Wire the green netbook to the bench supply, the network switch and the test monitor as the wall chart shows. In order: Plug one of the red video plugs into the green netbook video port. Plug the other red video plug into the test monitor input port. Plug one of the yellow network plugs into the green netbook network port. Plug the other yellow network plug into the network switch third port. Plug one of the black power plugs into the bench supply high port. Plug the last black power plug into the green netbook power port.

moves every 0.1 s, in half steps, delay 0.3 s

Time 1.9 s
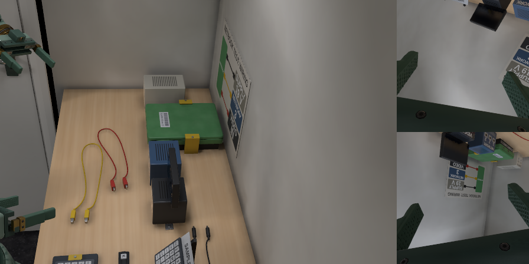C540 R431682401559541570419533549110e337621360 L399675521576531443550530582110e294631530

hold
B503499496
B509496486
B517493474
B523490464
B525489460
B524489462
B521491468
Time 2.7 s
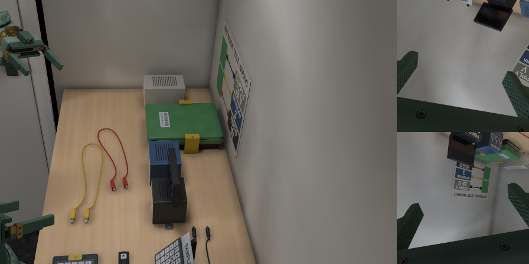C540 R433682395563541566422533554110e337621360 L408675517572531438554529579110e302630532

B514494479
hold
hold
hold
hold
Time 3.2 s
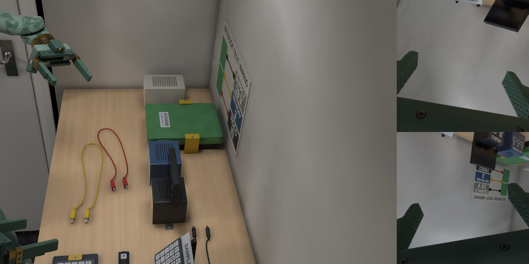C540 R438683383570541559429533562110e338621360 L427675507565531431563530572110e324631535

hold
hold
L502496498502502498500
L502488496510512488500
L508474494524528470500
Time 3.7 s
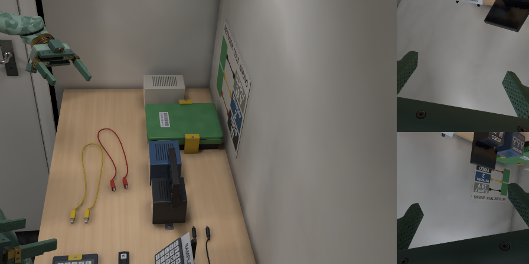C540 R438682384570541559429533562110e338621360 L427675507565531431563530572110e325631535

L514460492538542454500e534502512
L516450492549556438500e546502514
L514446494557568424500e556498520
L510446504565578413500e564494525
L506448518569584405500e568490527
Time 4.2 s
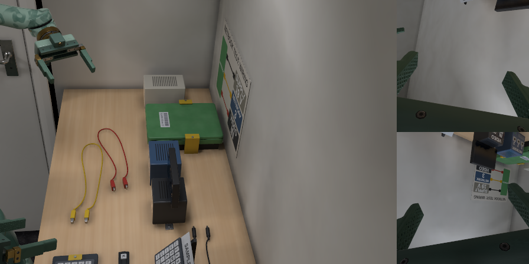C540 R438682384570541559429533562110e338621360 L429668506555531423582495557110e329631537

L506452530567588405500e568486529
L508458542565588409500e568482529
L508464550559584417500e560480525
L510468552551576428500e552478522
L510474548542562444500e542480518
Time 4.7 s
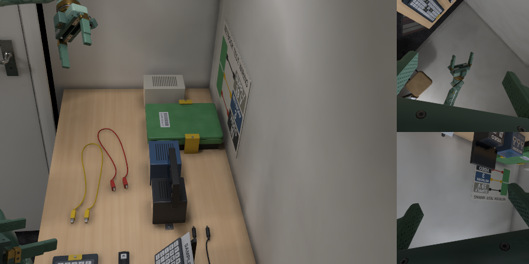C540 R438682384570541559429533562110e338621360 L431655510524549416550420467110e345629543

L508480538530546462500e532486512
L504488524518528478500
L502496510508512492500
hold
hold
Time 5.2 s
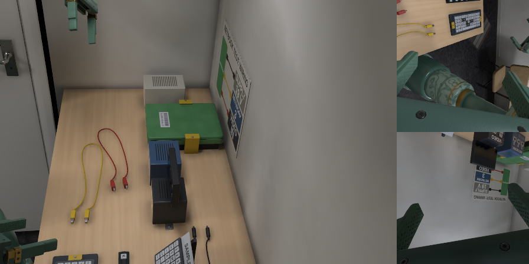C540 R438683384570541559429533562110e339621360 L434648522510571430475434429110e358624548

hold
R500500508500498498500
R504502530496490494500
R509506560492478488500
R515506592490466482500
R517504626486454474500
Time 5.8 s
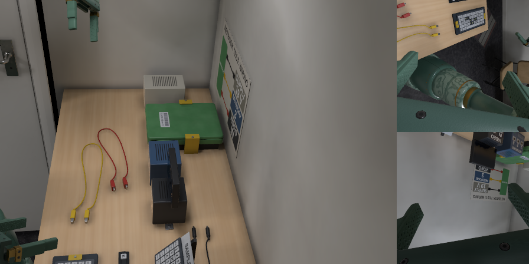C540 R438683385569540560428534561110e339622360 L434648523509572431472436429110e359623549

R517500652482442464500e560536545
R512492674480432452500e574538555
R506482690479422442500e587534559
R500472694477414432500e597526563
R492466690475406420500e607516569
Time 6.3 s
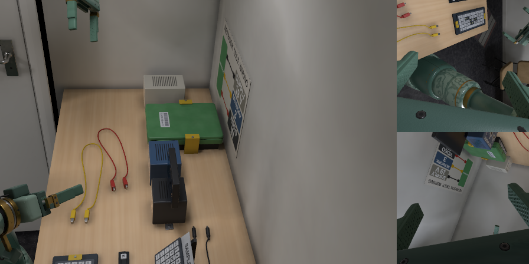C540 R442684418549534580423559522110e350629368 L434648523509572431472436429110e359623549

R484464674477402412500e611504571
R483462656477398406500e615492573
R485466626477398404500
R493472598477398402500
R505476570475402406500
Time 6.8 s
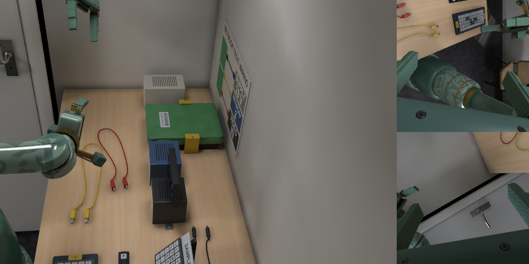C540 R441676468497538593493592462110e376635386 L434648523509572431472436429110e359623549

R520476546473406412500
R534476526473414420500
R544474512473426430500
R546474504475436442500
R542474500476450454500
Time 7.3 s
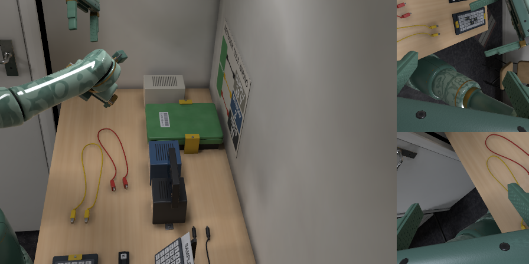C540 R443669490472575560589543488110e405626404 L434648523509572431472436429110e359623549

R536478498480464466500
R524484498488478478500
R510492498496490490500
R502496498
hold
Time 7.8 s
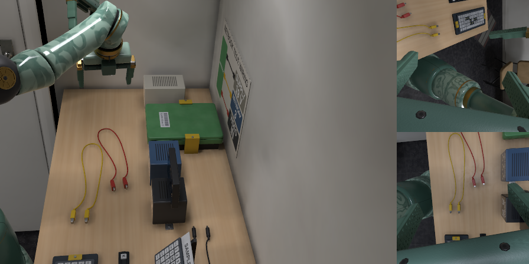C540 R454662491488594531595502531110e418614414 L434648523509572431472436429110e359623549

hold
hold
R498502500 L498500500
R498508500e496508504 L498506500e494500516
R500514500e498516504 L500514500e492500530
R500522500e502524500 L500522500e492506532
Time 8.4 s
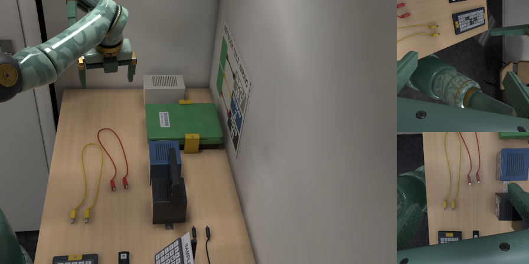C540 R455662491490595530594500534110e419613415 L434648523509572431472436429110e359623549

R500528500e504530498 L500528500e492514528
R500536498e504536498 L500534500e494522526
R500542498e502540500 L500540500e494526524
R498548500e500542500 L498548498e494528520
R498550500e500540502 L498552500e494530516
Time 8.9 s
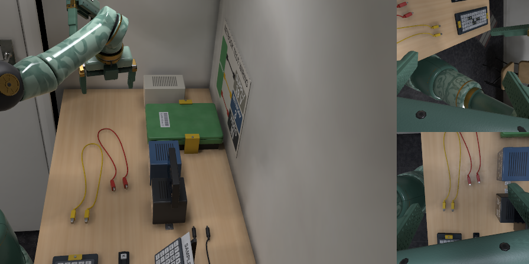C540 R455668491490595529594500533110e419618415 L434654523509572431472436429110e357625555

R500544500e502538500 L500544502e496530514
R500538500e502538500 L500538500e498530512
R500538498e502538500 L498536498e498530512
R498540498e502538500 L500538498e498532510
R498538500e502538500 L500538500e500532510
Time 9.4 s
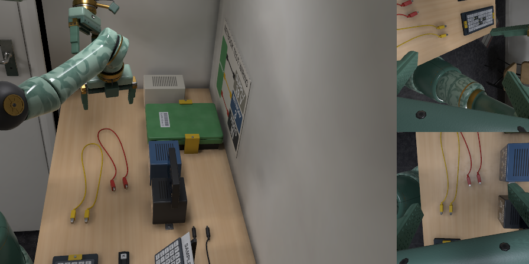C540 R455681491490595529594500533110e419629415 L434667523509572431472436429110e356632560

R498538500e502540500 L500540500e498532510
R500538500e502540500 L498538500e498532510
R500538500e502540500 L498536500e498534510
R500540500e502542500 L500540500e500534508
R498540498e502542500 L500540500e500534508
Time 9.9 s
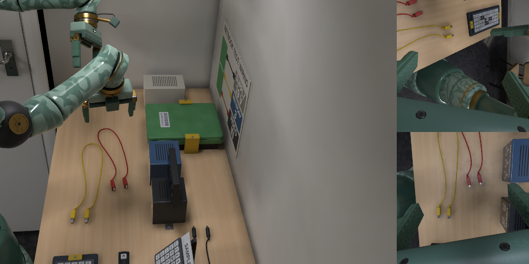C540 R455692491490595529594500533110e420639414 L434677523509572431472436429110e356641562

R498538498e502540500 L500538500e500534508
R498538500e502540500 L500538500e500534508
R500540500e502540500 L498542500e500534508
R500540500e504540500 L498542498e498534508
R500540500e504540500 L500538498e500534508
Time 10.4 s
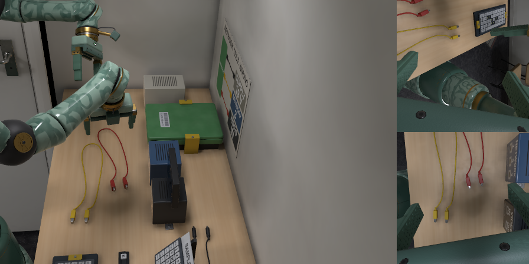C540 R455703491490595529594500533110e420651414 L434688523509572431472436429110e356650565

R500538500e504540500 L500536500e500534508
R498540498e502542500 L498540500e500536506
R498540498e502542500 L498540500e500534506
R500538498e504538500 L500536500e500532508
R500536500e506538500 L500534500e502532508
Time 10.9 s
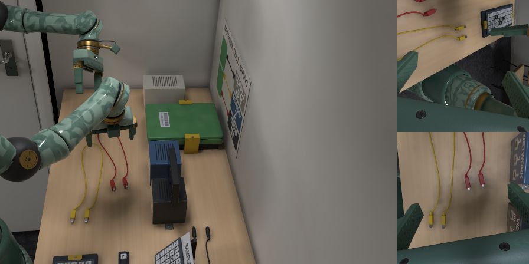C540 R455714491490595529594500533110e421662414 L434700523509572431472436429110e356659567

R498538500e504540500 L500538498e502534508
R498540498e504542500 L500540498e500534508
R500538498e504540500 L500538500e500534508
R500536500e506540500 L498538500e500534508
R500536500e506540500 L498538500e500534508
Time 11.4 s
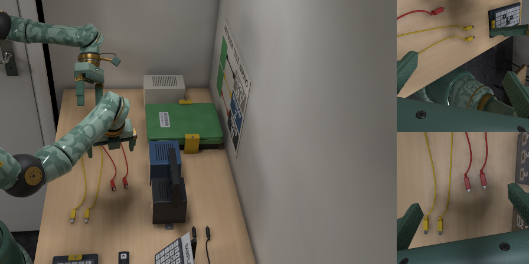C540 R455725491490595529594500533110e421673413 L434710523509572431472436429110e357669569

R500538500e506540500 L500538500e502534508
R498538500e506540500 L500538500e502532508
R498536500e506540498 L500536500e502532510
R500538500500500500500e508540498 L500536500e502532510
R500538498e508542498 L498538500e502532510
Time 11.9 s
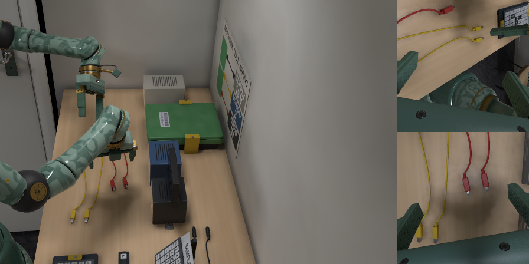C540 R455735491490595529594500533110e423684413 L434721523509572431472436429110e357678571

R500532498e508540496 L498532500e502528512
R500524500e510538496 L500524498e502524514
R498516500e510526496 L500516498e502516512
R498510500e506510498 L500510500e502504508
Re504500500
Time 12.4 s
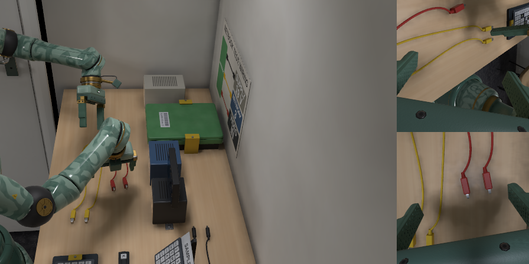C540 R455745491490595529594500533110e424696412 L434731523509572431472436429110e357686573

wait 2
L500500500
hold
R500502498500500500490 L500500494500500500482
R500506500 L508500474
R500512500500500500480 L518498450500500500460
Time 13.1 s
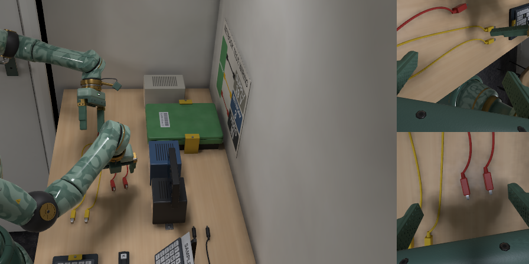C540 R455747491490595529594500533110e426699411 L434733523509572431472436429110e358688575

R500520502 L527498424500500500462
R500524502500500500480 L531500410500498500472
R500526502 L527498426
R500526502500500500480 L516498452500500498500
R500526502 L506498478
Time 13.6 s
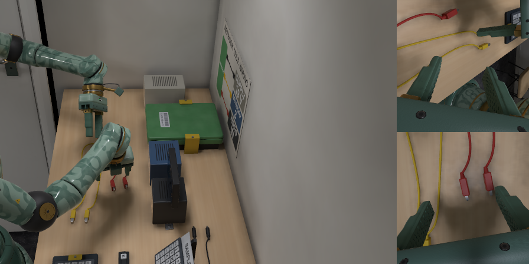C540 R455750491490595529594500533079e425699411 L437732513509572431472435429054e363691571

R500528502500500500490 L500500494
R500534502
R500536502
R500532500500500498500
R500522498
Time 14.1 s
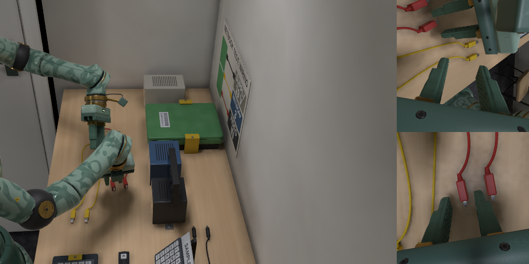C540 R455757492489595529594501534029e424700414 L441732501510572431472436429037e369694566

R500510500
hold
hold
hold
hold
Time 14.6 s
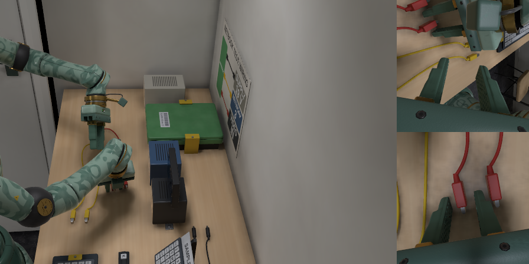C540 R455764492490595529594500534029e422701416 L441732501510572431472436429037e369695566

R500498498500500500470
hold
R498500500
hold
R498496500
R500488500
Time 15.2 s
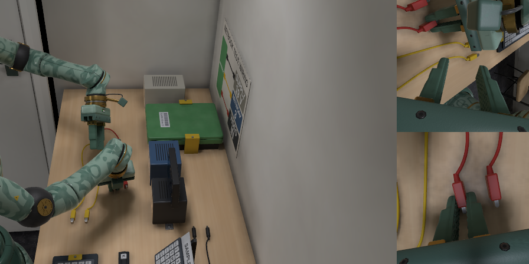C540 R455764492490595529594500534011e422701415 L441732501510572431472436429037e369695566

R500478500500498500500
R498464500502496498500
R496456500506494494500
R494464498512486490500
R492476500516480486500
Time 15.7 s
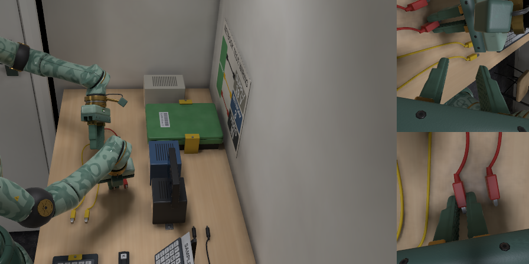C540 R455761492490595529594500535010e423701415 L441732501510572431472436429037e369695566

R490482500518476482500
R488486500520476480500
R490486500520476480500
R488486500520474480500
R488486502520474480500
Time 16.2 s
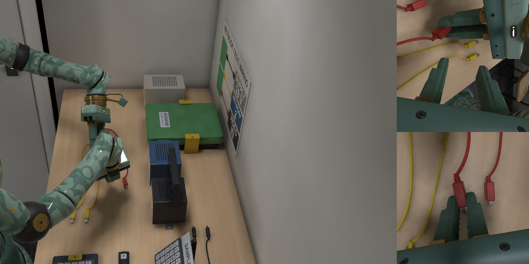C540 R454753492497592540586482548010e422703406 L441732501510572431472436429037e369695566

R488486500520476480500
R488486500520476480500
R488484500520474480500
R488484500520474480500
R488486500520476480500
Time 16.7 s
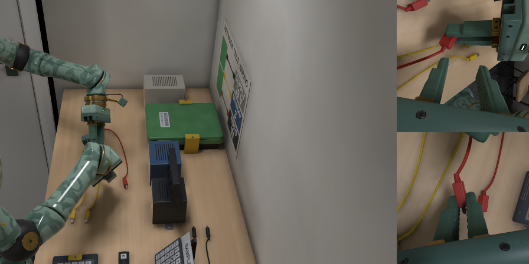C540 R451749492502583556567457561010e419707396 L441732501510572431472436429037e369695566

R486484500522476480500
R486484498522476480500
R488484498520476482500
R488486500516478484500
R490490500512486488500
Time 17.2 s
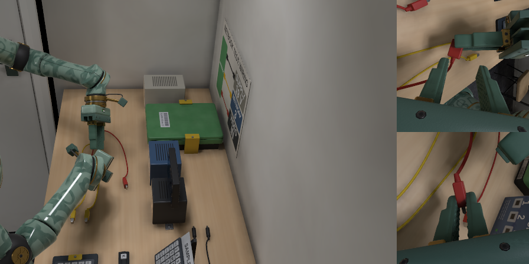C540 R447745492502570571541434563010e416708388 L441732501510572431472436429037e369695566

R494494500508492494500
hold
hold
L496508494
L494518486
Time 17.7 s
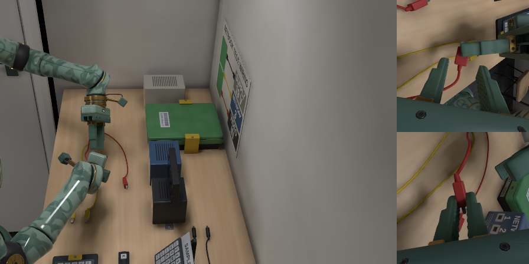C540 R445742492498561579524423560010e415708383 L441732501510572431472436429037e369695566

L490530474500502500500
L490540466500502498500
L494540466500502498500
L498534470
L500522478
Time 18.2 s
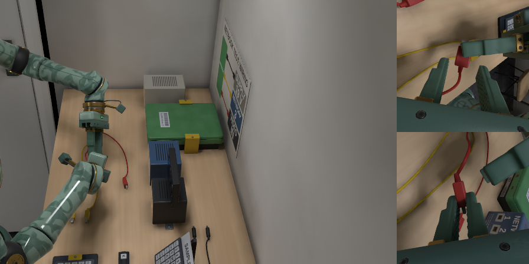C540 R445742492498561579524424560010e415708383 L440737497510572431471436429037e368697564

L500514486
L500506494
hold
hold
L500500500500500500463
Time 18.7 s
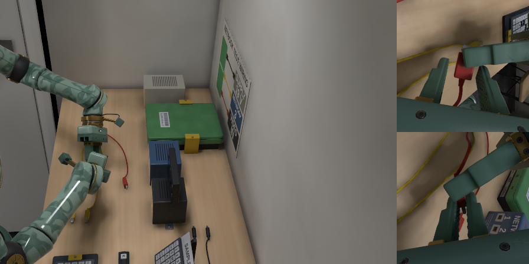C540 R445742492498561579524424560010e415708383 L440745491509572431470436429037e369701559

hold
hold
L500500500
R498498500500500500515
hold
hold
